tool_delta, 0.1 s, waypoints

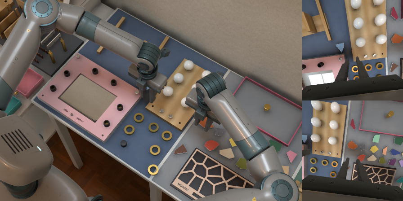R 153 1335 617, 0 100 1, 82 1 -58, 28. L -32 1374 749, -1 100 0, 82 1 -58, 28. Base. Camera 2226, -1 88 47, 100 2 0

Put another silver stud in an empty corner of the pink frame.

R498538498499499500500 L499550509499501500500 B500500500
